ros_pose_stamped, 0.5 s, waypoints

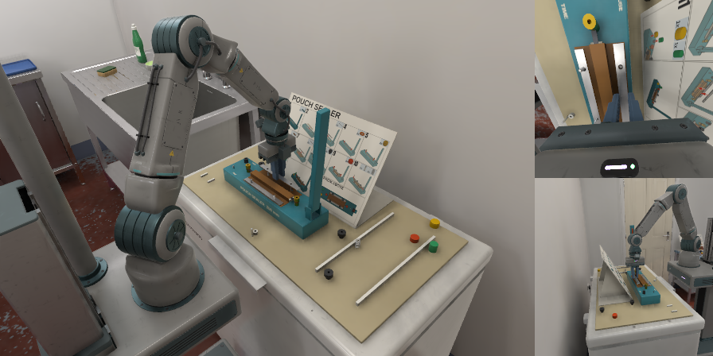R 511 146 98, 0 0 -100, 100 1 0, 14. Base. Camera -73 -601 764, 48 66 -58, 78 -62 -6
pose: {position: {x: 0.5105, y: 0.1463, z: 0.0975}, orientation: {x: 0.704, y: 0.710, z: 0.000, w: 0.000}}
gripper: {position: 0.0141}
base: {forward: 0.0000, left: 0.0000, turn_left: 0.000}

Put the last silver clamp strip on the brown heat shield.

pose: {position: {x: 0.5109, y: 0.1449, z: 0.0943}, orientation: {x: 0.704, y: 0.710, z: 0.000, w: 0.000}}
gripper: {position: 0.0100}
